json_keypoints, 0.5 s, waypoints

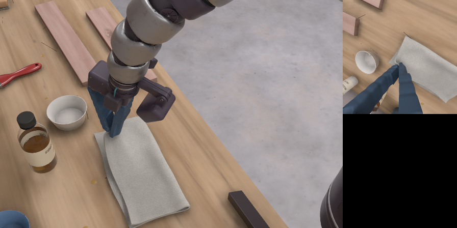R 504 -462 64, 15 -21 -97, -57 78 -26, 0. Camera 668 127 783, -32 -59 -74, -88 47 1
{"arm": {"points": [485.8, -436.9, 180.3, 509.5, -469.5, 66.8, 498.0, -454.0, 61.7]}}

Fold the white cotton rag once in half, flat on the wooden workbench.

{"arm": {"points": [489.6, -437.1, 171.7, 512.8, -469.2, 58.0, 501.3, -453.6, 53.0]}}
